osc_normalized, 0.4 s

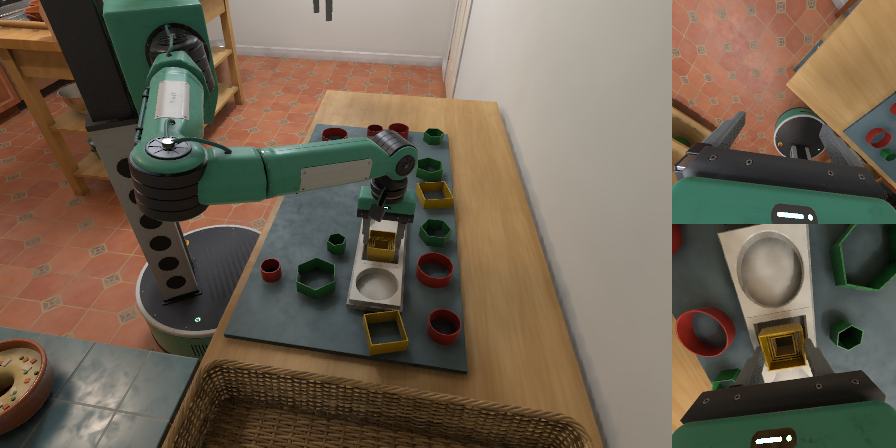R 372 -631 862, -1 0 -100, -85 53 1, 57. L 602 292 1080, 0 0 -100, 0 -100 0, 110. Base. Camera 42 -1161 1448, 29 69 -66, 92 -39 0

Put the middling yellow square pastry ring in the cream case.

[0.001, 0.001, -0.065, 0.000, 0.000, 0.000, 0.07, 0.000, 0.000, 0.000, 0.000, 0.000, 0.000, -1.00, 0.000, 0.000, 0.000]
